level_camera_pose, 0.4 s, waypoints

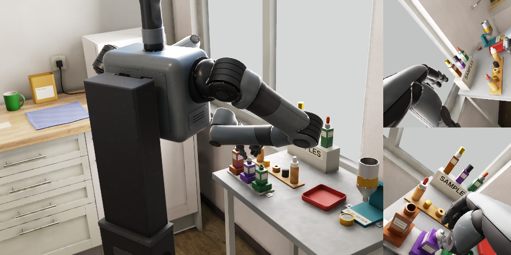R 175 776 1585, 8 99 9, 88 -12 46, 23, tips 15 26 123, 25 65 125, 6 66 125, -13 42 58. L 101 612 1926, 26 96 -9, -91 27 31, 96, tips 17 13 122, 29 -106 123, 6 -107 125, -18 -107 121. Camera 898, -2 38 92, 100 6 0
R544694646508599509588488546023t500500500i500500500m500500500r500500500 L525653731526596491409527531096t500500500i500500500m500500500r500500500

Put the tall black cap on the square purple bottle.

R556691648505600508573491568050t501486500i502515500m500515500r500498507
